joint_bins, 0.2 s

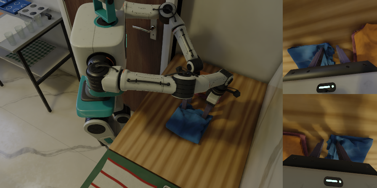R joints 91 14 -122 56 -69 72 74, 557 -160 20, -11 -5 -99, -60 -79 11, 53. L joints 93 -8 -121 66 111 -57 30, 461 -95 19, -3 -12 -99, 60 79 -11, 53. Torso joints 377. Base. Camera 182 -846 1013, 2 64 -77, 100 -4 -1

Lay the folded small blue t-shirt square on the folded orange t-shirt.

127 128 128 127 128 128 128 105 128 128 128 128 128 128 128 106 128 128 128 128
